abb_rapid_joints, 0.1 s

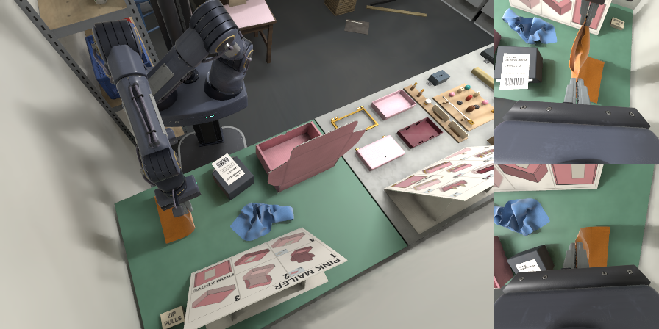R joints -40 55 -37 70 10 57 -3, 596 -42 1013, 18 2 -98, 24 -97 2, 2. L joints -35 51 25 101 98 -69 -53, 446 -86 1013, 62 16 -77, 35 -93 9, 2. Torso joints 562. Base. Camera 857 116 1754, -45 6 -89, 19 98 -3
T_ROB_R: MoveAbsJ [-40.2,55.2,-36.9,70.3,10.2,56.7,-3.2], vmax, fine, tool0;
T_ROB_R: g_MoveTo 2.1;
T_ROB_L: MoveAbsJ [-34.7,51.3,25.3,101.4,98.0,-68.8,-52.8], vmax, fine, tool0;
T_ROB_L: g_MoveTo 2.4;
Set_torso [562.2];
Set_base [0.0,0.0,0.0];

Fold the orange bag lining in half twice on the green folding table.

T_ROB_R: MoveAbsJ [-41.2,59.0,-36.5,71.1,10.5,52.9,-0.4], vmax, fine, tool0;
T_ROB_R: g_MoveTo 0.0;
T_ROB_L: MoveAbsJ [-33.3,52.4,23.1,106.5,93.5,-65.7,-46.5], vmax, fine, tool0;
T_ROB_L: g_MoveTo 5.2;
